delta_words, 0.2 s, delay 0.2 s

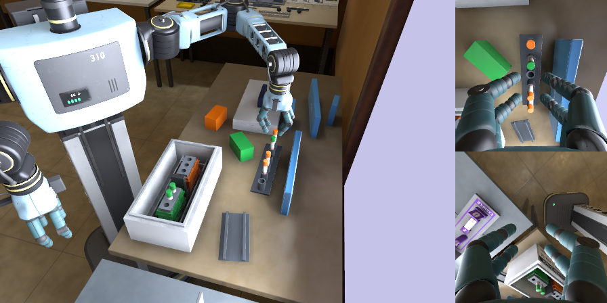R -362 545 375, 0 100 0, -55 0 84, 41, tips 19 -29 131, 19 29 131, -19 29 131, -19 -29 131. L 148 589 778, 0 100 0, 95 0 -30, 29, tips 18 23 131, 19 -23 131, -19 -22 131, -19 22 131. Base. Camera 735, 0 66 75, 100 0 0

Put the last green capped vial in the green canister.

R right 0i500500500m500500500r500500500 L down 15 near 1 open 1t500500500i500500500m500500500r500500500 B500500500
